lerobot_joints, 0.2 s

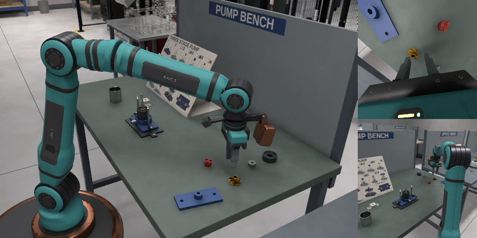R joints 51 9 94 0 77 -25, 492 -531 78, 0 1 -100, 44 90 1, 36. Camera -152 -1163 694, 51 72 -47, 82 -57 0
{"j1.pos": 51.1, "j2.pos": 8.9, "j3.pos": 93.7, "j4.pos": 0.4, "j5.pos": 77.3, "j6.pos": -25.0, "grip.pos": 33}

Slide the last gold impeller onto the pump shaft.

{"j1.pos": 51.9, "j2.pos": 10.7, "j3.pos": 93.5, "j4.pos": -0.1, "j5.pos": 75.4, "j6.pos": -26.4, "grip.pos": 33}
